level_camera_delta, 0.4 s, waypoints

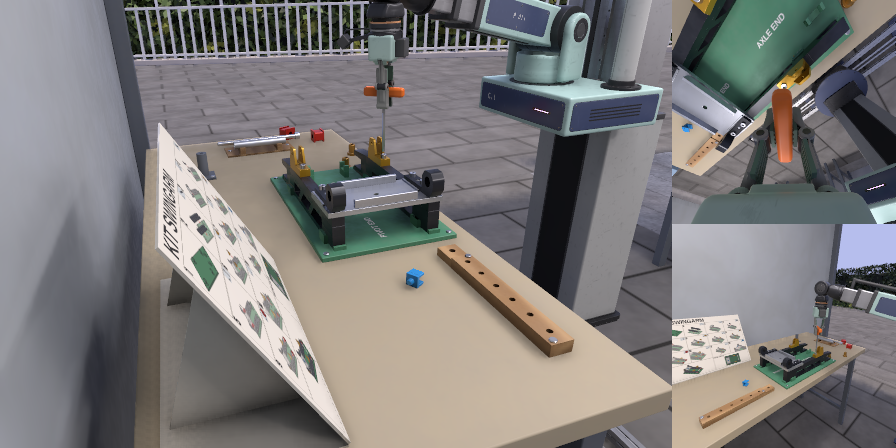R 100 220 1092, 1 100 -1, 39 0 92, 16. Base. Camera 1237, -1 43 91, 100 3 0

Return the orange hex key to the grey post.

R472461509500506500485 B500500500
